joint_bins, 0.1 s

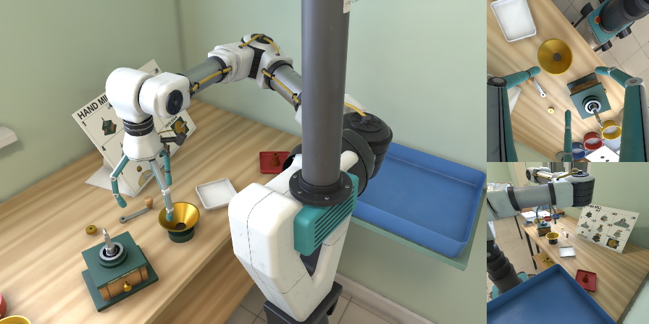R joints 103 23 -81 128 100 -96 -7, 424 40 170, 0 0 -100, -39 92 0, 128, tips 0 -71 200, 61 35 200, -61 35 199. Torso joints 255. Base. Camera -174 364 788, 54 -58 -61, -73 -68 0

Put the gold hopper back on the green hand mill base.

123 135 125 134 120 128 106 196 128 128 128 128 128 128 128 128 128 128 128 128 128
